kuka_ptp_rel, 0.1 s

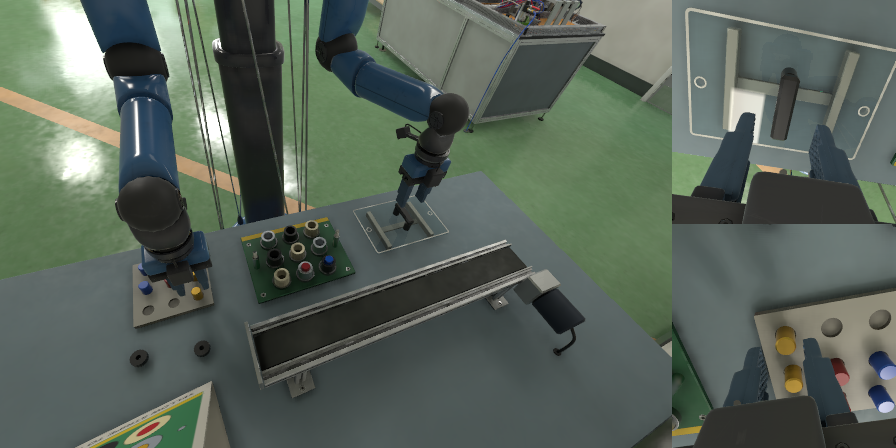R joints -7 -2 90 0 -89 -1, 422 -175 64, 0 0 -100, 13 -99 0, 32. L joints 25 -15 112 0 -97 -18, 314 328 111, -1 0 -100, 13 -99 -1, 46. Torso joints 831. Base. Camera 754 -46 614, -59 26 -76, 26 96 12

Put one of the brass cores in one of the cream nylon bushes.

R: PTP_REL {A1 0.09, A2 0.07, A3 -0.82, A4 0.00, A5 0.74, A6 -0.09}
